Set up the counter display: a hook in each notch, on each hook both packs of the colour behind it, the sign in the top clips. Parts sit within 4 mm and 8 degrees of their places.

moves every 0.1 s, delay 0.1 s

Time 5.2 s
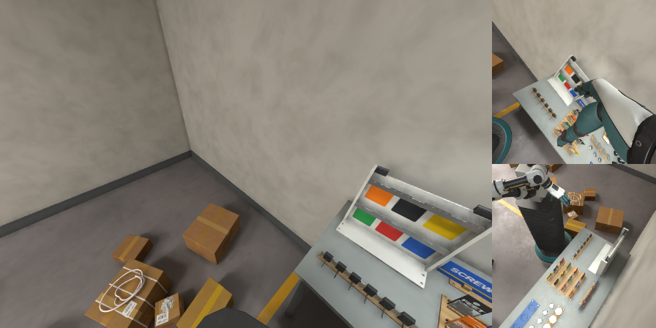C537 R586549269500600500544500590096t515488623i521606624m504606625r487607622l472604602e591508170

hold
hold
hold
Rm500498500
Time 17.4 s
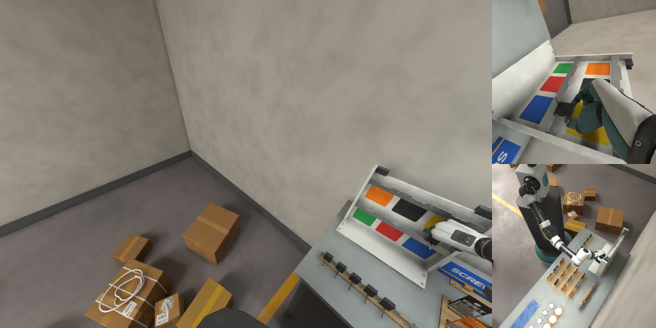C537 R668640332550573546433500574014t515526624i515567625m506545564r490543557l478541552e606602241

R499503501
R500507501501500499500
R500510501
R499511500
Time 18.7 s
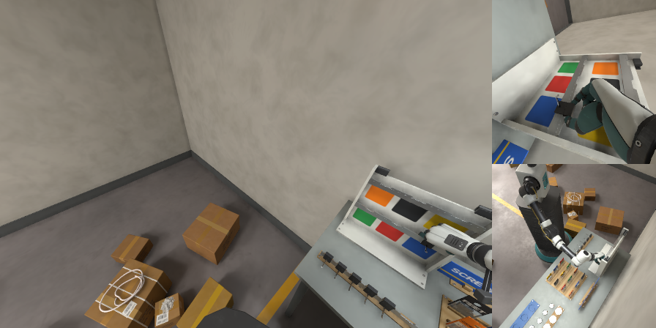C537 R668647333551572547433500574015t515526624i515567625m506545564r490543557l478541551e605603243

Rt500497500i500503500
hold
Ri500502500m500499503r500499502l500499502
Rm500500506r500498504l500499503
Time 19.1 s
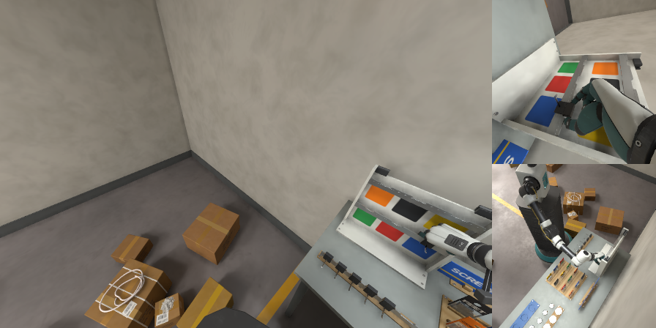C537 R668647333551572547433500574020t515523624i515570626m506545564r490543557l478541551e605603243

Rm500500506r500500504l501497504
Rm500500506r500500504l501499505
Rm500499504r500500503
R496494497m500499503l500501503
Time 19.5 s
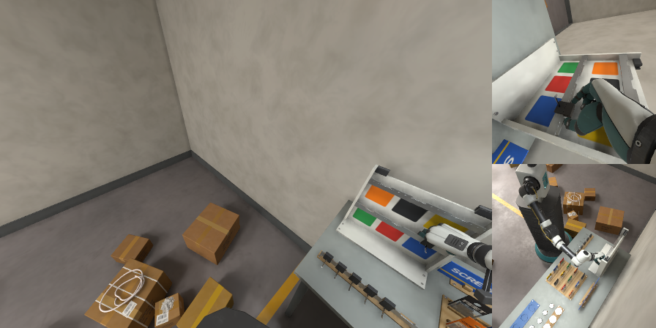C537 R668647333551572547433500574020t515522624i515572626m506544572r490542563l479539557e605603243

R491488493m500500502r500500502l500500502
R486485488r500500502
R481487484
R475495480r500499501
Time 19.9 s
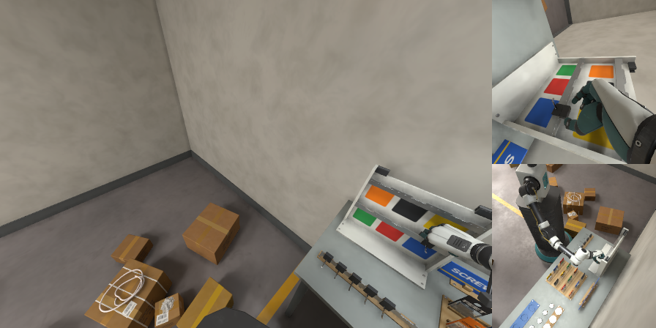C537 R663642329551572546433500574020t515522624i515572626m506543574r490542565l478539559e604607234

R468508475
R462517471r500499501
R460521470
R459521470
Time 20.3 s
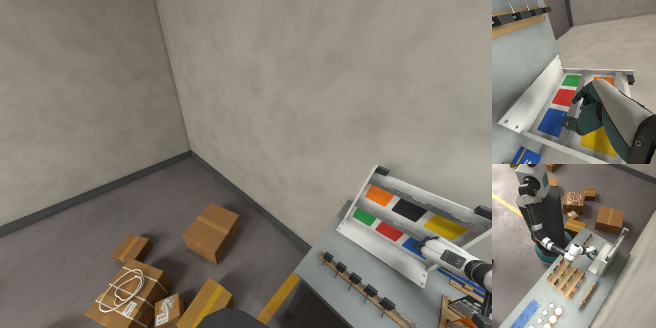C537 R649648318551572546433500574020t515522624i515572626m506543574r490540566l478539559e600614215

R460521470
R459521469
R459522469
R459522470499500501500
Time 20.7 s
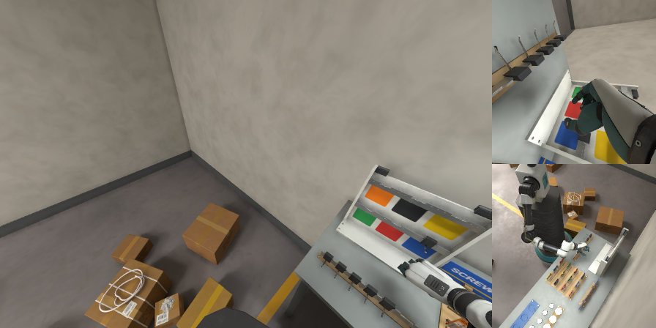C537 R633658305551572546433500574020t515522624i515572626m506543574r490540566l478539559e595615196

R461521471
R464519473
R469516477
R476512483
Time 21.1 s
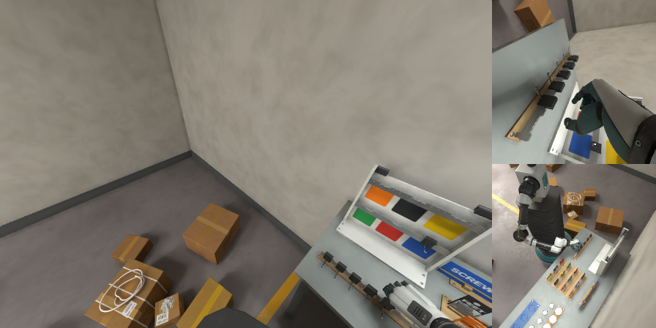C537 R620665295551573546433500574020t515522624i515572626m506543574r490540566l478539559e591614186

R483509489
R490505494
R495502498
hold
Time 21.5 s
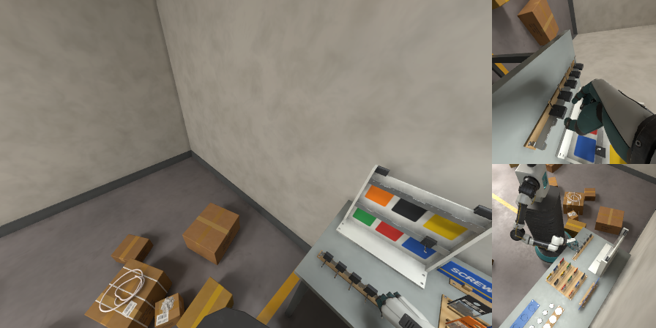C537 R614669290551573546433500574020t515522624i515572626m506543574r490540566l478539559e588614180

R499499501
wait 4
R500499503
hold
hold
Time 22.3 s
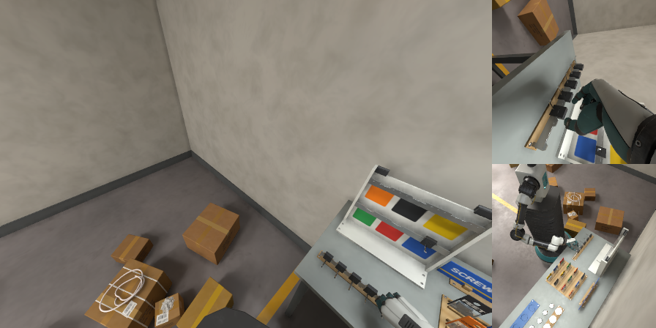C537 R614669291551573546433500574020t515522624i515572626m506543574r490540566l478539559e588614180

hold
R502504504
R506509507
R508513509
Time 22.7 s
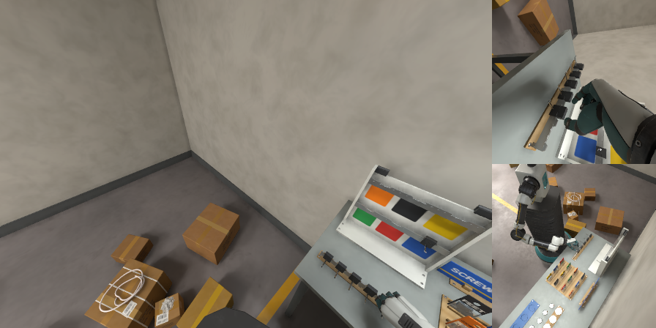C537 R615671292551573546433500574020t515522624i515572626m506543574r490540566l478539559e586616182

R508513510
R506511508500499500500
R503506506t500505500i500494500
hold
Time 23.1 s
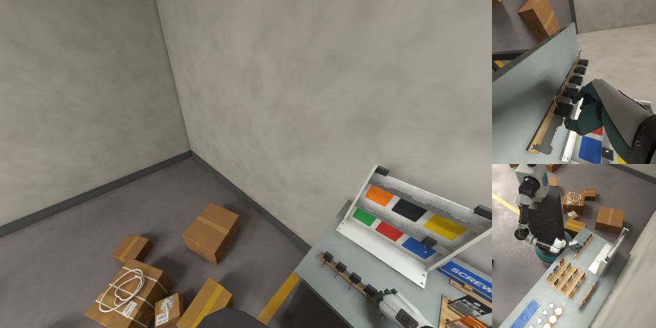C537 R618676295550573547432500573020t514522624i515572626m506543574r490540566l478539559e583621187

R500499501
Rt501505499i501495499r500500499
Rt502511497i502490497m500500497r500500497l501500498
Ri502489497
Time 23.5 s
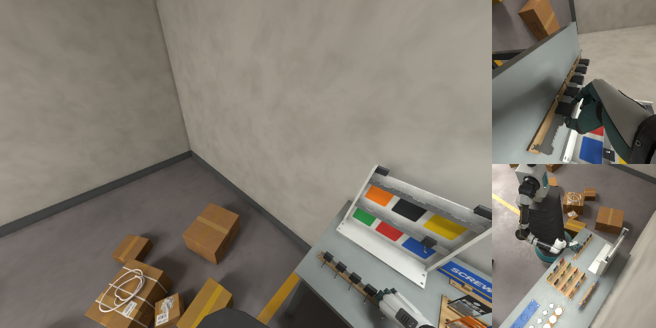C537 R618676295550573547432500573015t514525625i515567626m506543574r490540566l478539559e584621187

Rt501506498i501494498m500500497r500500497l501501497
Rm500500497r500500497
Ri500495499m500500497r500500497l500500498
Rm500500497r500500497l500500498
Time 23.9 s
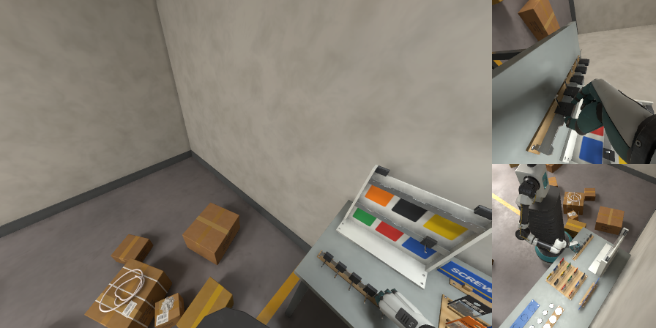C537 R618676295550573546432500573014t515525624i516566625m506544570r490540562l479540556e583621187

R499494501
R499485501t501506499m500500497r500501497l500501498
R501475503t501507499i501493498m500500497l500501498
R503468508
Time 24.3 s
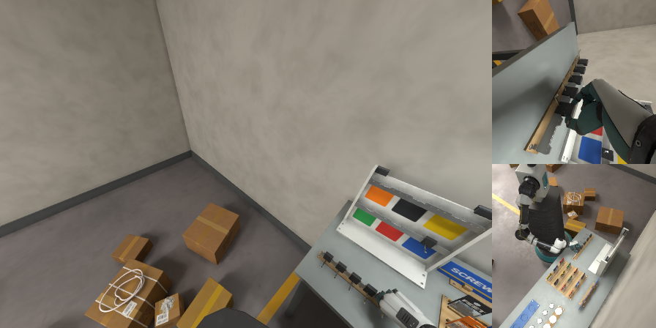C537 R618673295550573546432500573014t515526624i515567625m507544566r490541559l479540553e587618186

R509467519t500507499m500501498r499501499l500501498
R517472531
R523477541
R524479546
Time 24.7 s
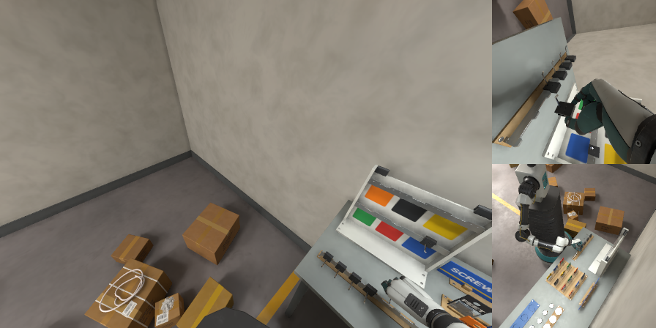C537 R624661304550573546432500573015t515526624i515566625m507545564r490542557l478542551e592618196

R524479546r500501499
R525479545t501510498i501491498
R525479545t501511497i502489497m500500499
R524478545t501513497i502488497
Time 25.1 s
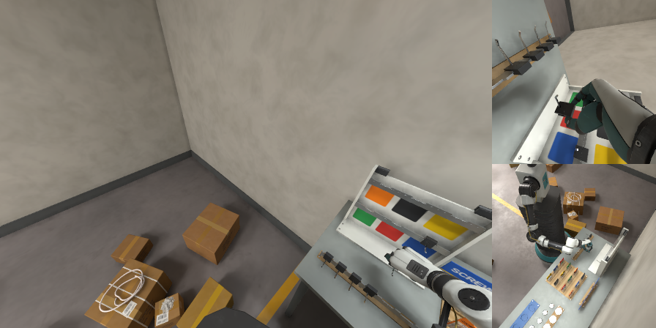C537 R634653322550573546432500573014t515526624i515566625m507545564r490543556l478542551e595620218

R524478544t501514496i502486496
R524479543t501516496i502484495
R522480539
R518482533
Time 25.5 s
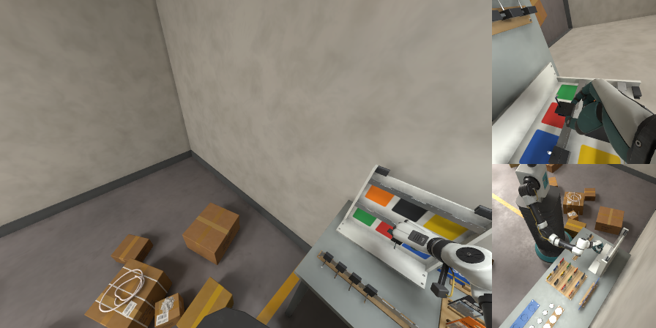C537 R645645341550573546432500573014t515527624i516566625m507545563r490543556l478542551e597613240

R513486525
R508490517
R505493510t501513497i501487496r500501499
Rt501507498i501492498
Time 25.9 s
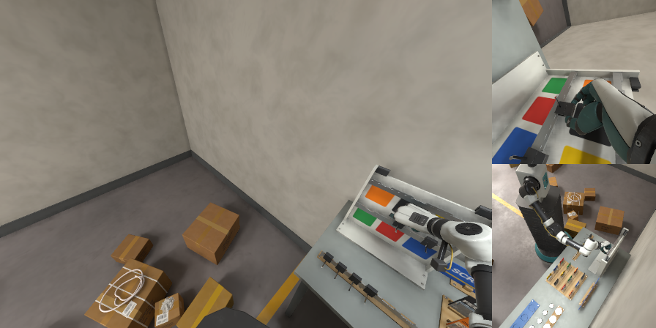C537 R650641350550573546432500573014t515527624i516566625m507545563r490543556l478542551e599606250

R499497501t501506499i501494499
hold
hold
Rm500500501r500500501
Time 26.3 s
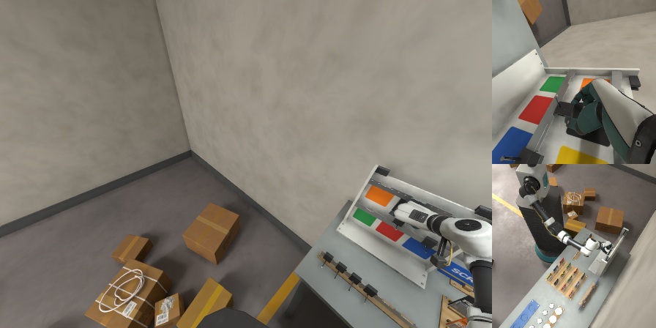C537 R651640351550573546432500573015t515526624i516567625m507545563r490543556l478542551e599605251

hold
R498497498
R498497497
hold
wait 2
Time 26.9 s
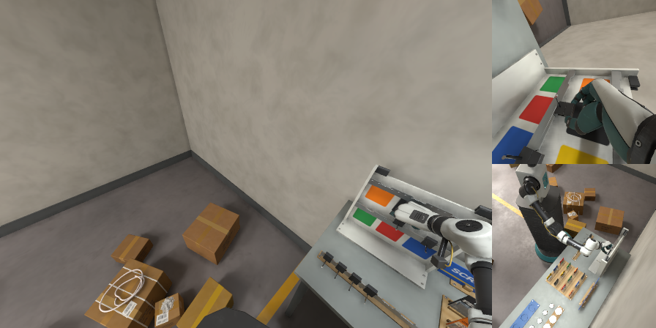C537 R651640351550573546432500573015t515526624i516567625m507545564r490543557l478542551e599606250

R500502500501500499500
R501507501
R500511500501500499500
R499510500
R498509499
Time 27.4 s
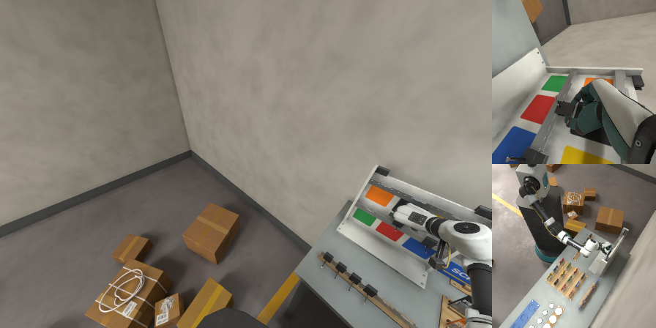C537 R651644351551572547432500573015t515526624i516567625m507545564r490543557l478542551e598606251

R498506500
R498503499
hold
hold
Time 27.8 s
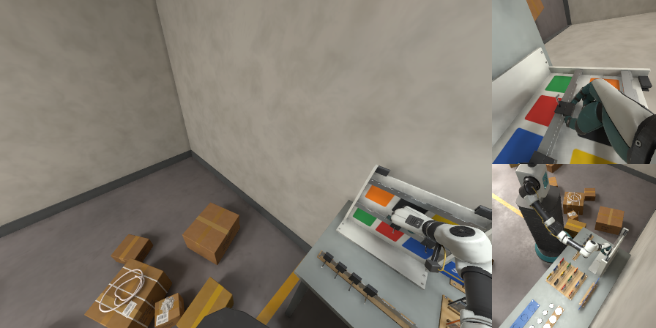C537 R651647351551572547432500573015t515526624i516567625m507545564r490543557l478542551e597606251

Rt500503499i500496499
R498497499t499500500i500499500
Rt500498500i500502500
Rt500497500i500504500
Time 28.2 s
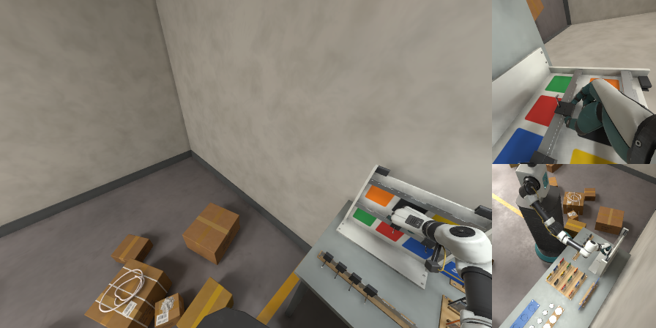C537 R651647351551572547432500573016t515525624i516567625m507545564r490543557l478542551e597606251

hold
Rm500500502r500499501l500499501
Rm500499505r500499502l500500503
R496494497m500500506r500497504l500499503
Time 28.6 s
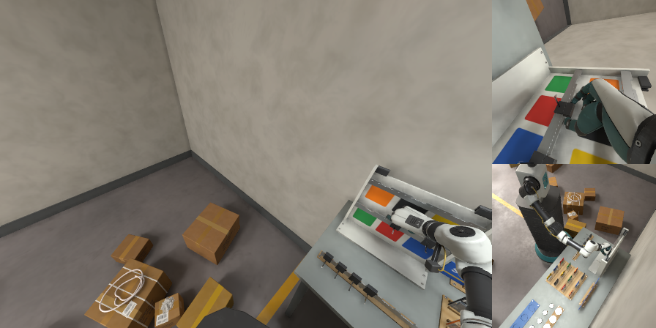C537 R651647351551572547432500573020t515522624i516571625m507545565r490543557l478541552e597606251

R492488493m500500506r500499503l501498506
R487485488m500500505r500497504
R482487483i499501500m500499504r500498503l500500503
R477496477m500500502r500499503l500500502
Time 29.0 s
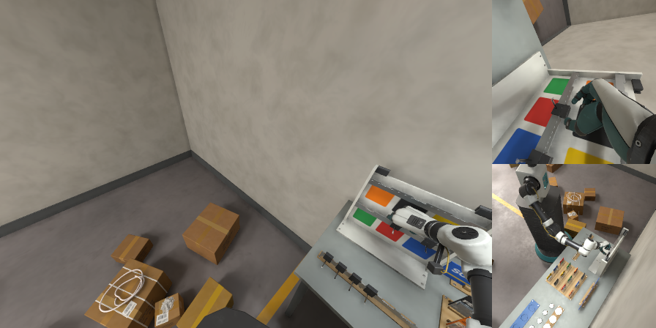C537 R647642347551572547432500574020t515522624i515571625m507544573r490539563l478539558e597611244

R472508470m500500501
R468517465
R466521463r500501502
R466522462
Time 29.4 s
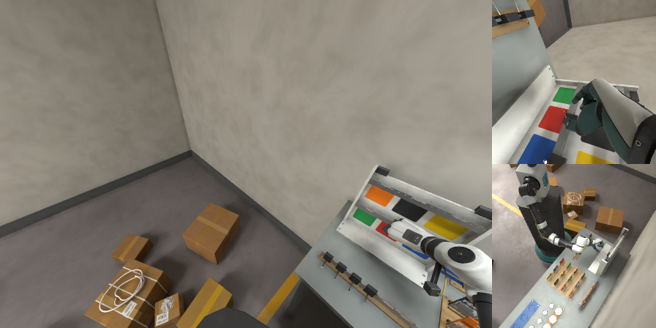C537 R635648333551572547432500574020t515522624i515572625m507544574r490540565l478539559e594620226

R465522462499500501500
R465522463
R466521463
R467521463
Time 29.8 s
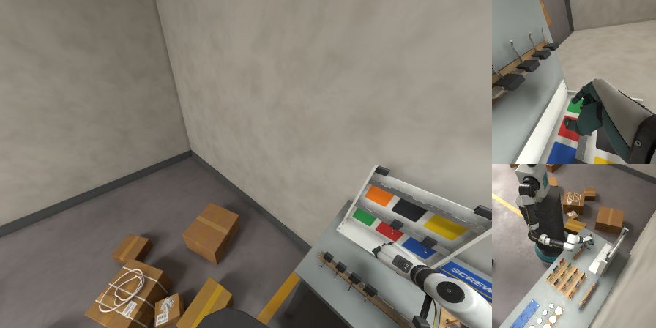C537 R623657320551573547432500574020t515522624i515572625m507544574r490540566l478539559e590623212

R467521464
R469520467499500500500
R473517472
R480512479
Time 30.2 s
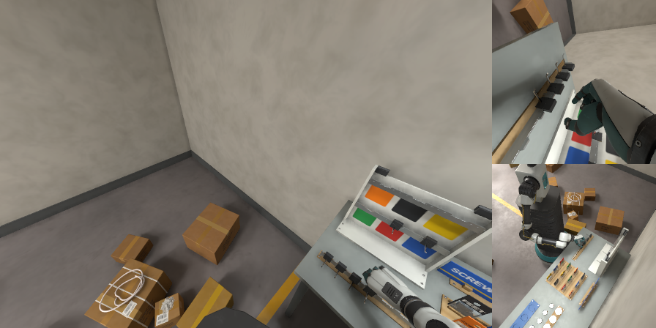C537 R609666304551573546432500574020t515522624i515572625m507544574r490540566l478539559e584623191

R486508486
R492504492
R496502497
hold
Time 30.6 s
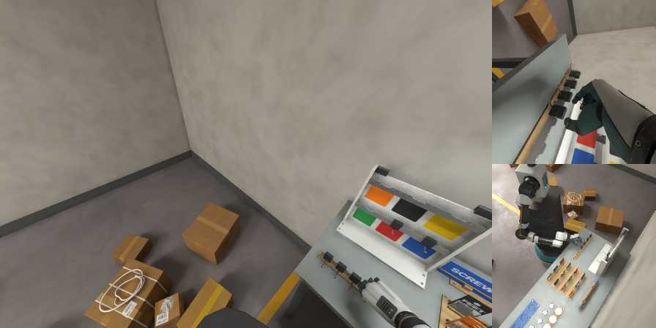C537 R605669300551573546432500574020t515522624i515572625m507544574r490540566l478539559e582622187

R499499501
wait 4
R500499502
hold
hold
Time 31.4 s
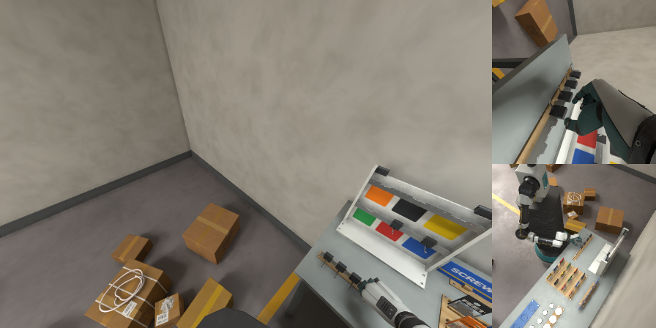C537 R605669300551573546432500574020t515522624i515572625m507544574r490540566l478539559e581622187

hold
R502504504
R506510507
R508514509
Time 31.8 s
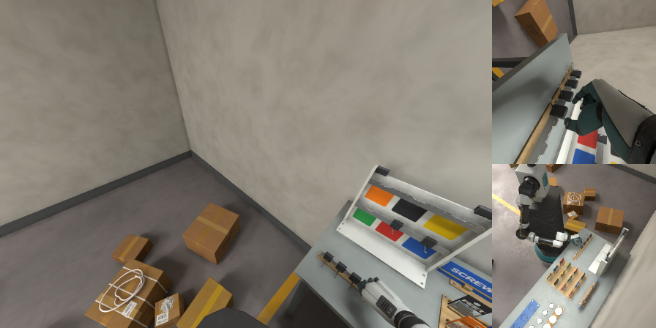C537 R606671301551573546432500574020t515522624i515572625m507544574r490540566l478539559e581623188

R508513509
R506510508
R504506505t500504500i500495500
hold
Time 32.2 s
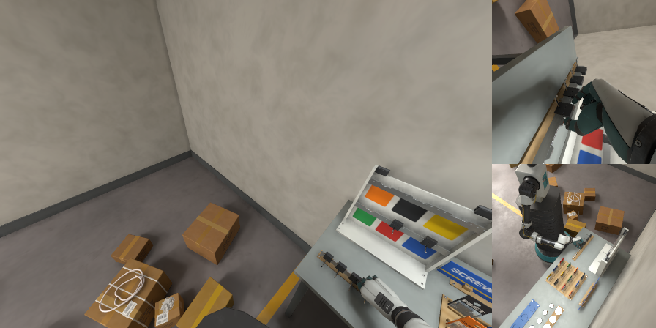C537 R610676304550573546432500574019t514523624i515571625m507544574r490540566l478539559e578627194

R500499501t501504500i501495500
Rt501501500i501498500
Rt501505499i501494499r500500499
Rt501511498i501489497m500500497r500500497l501500497
